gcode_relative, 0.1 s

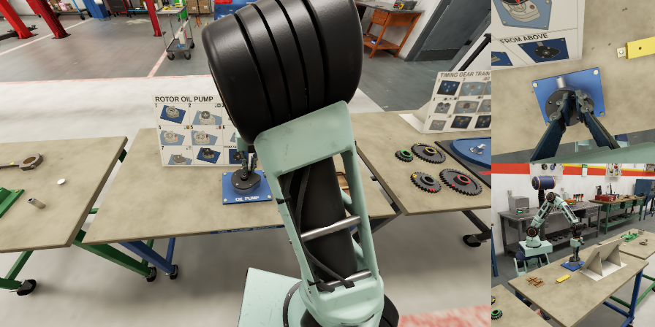R 434 229 83, -1 1 -100, 35 -94 -1, 12. Base. Head 12 48. Camera -2 151 601, 65 14 -74, 21 -98 0

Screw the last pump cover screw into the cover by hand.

G91 G1 X0.0 Y0.0 Z0.0 A0.3 B0.0 C10.8 S23.3
